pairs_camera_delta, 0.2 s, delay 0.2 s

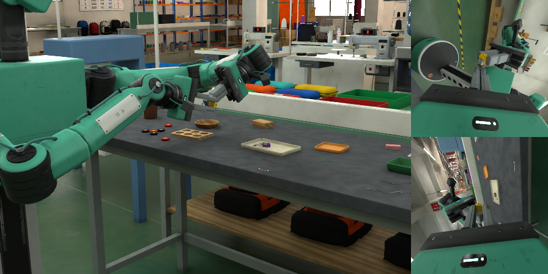R 13 -90 1427, 76 11 64, -20 98 7, 16. L 10 -99 1465, -68 62 -39, -41 -77 -50, 1. Camera 458, -1 -97 -24

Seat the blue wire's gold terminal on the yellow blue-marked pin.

R: position x=-1 y=-1 z=+1 rotation rx=+0.0 ry=-0.2 rz=+0.0 grip=-16 | L: position x=+2 y=+1 z=-2 rotation rx=-0.1 ry=-0.2 rz=-0.1 grip=-1
